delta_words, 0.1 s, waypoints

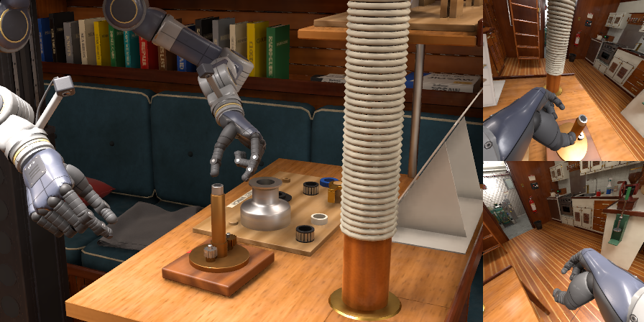R -194 357 875, 71 71 5, 6 1 -100, 20, tips 15 23 124, 15 71 125, 6 43 74, -10 41 66, -21 39 59. L -24 394 1215, -33 71 -63, -89 0 46, 32, tips 15 -14 125, 15 -80 125, 7 -43 74, -10 -40 66, -21 -39 59. Base. Camera 1440, 0 29 96, 100 1 0

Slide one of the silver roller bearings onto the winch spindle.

R right 0 tipaway 0 close 1t500500500i500500500m500500501r500500500l500500500 L right 44 away 100 tipaway 2 ccw 22 tipright 1 open 2t500501500i500499500m500500500r500500500l499499499 B500500500
